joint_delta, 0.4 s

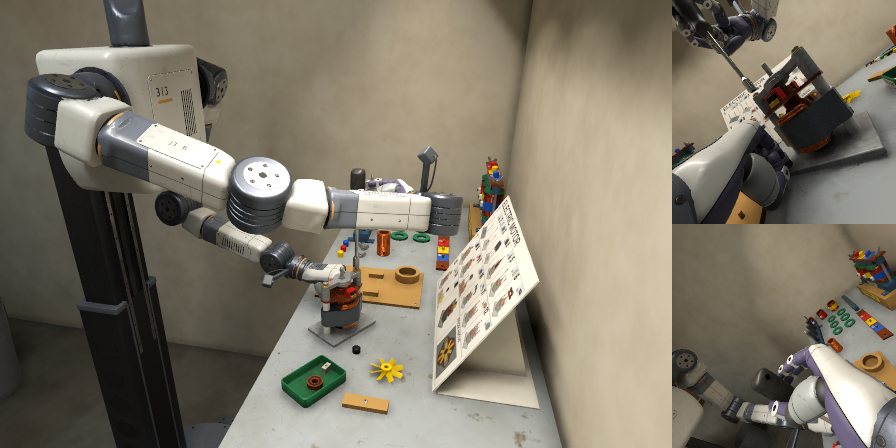R joints 67 0 -69 31 140 -102 -11, 494 67 324, -98 17 -11, 18 98 -9, 26, tips 15 22 125, 24 63 126, 6 64 126, -10 43 56, -22 41 51. L joints -21 -4 -10 95 -12 1 4, 465 91 18, 63 -11 -77, -76 13 -64, 0, tips 21 -44 80, 17 -48 124, 6 -44 74, -10 -41 66, -22 -39 60. Torso joints 905. Base. Camera 668 -846 644, -22 89 -39, 97 24 -1

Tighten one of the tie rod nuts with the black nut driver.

R503489500475497491485485t502528492i499489497m499485493r500500500l500500500 L506500503477499499499500t500500500i503512494m500500500r500500500l500500499 T499 B500500500
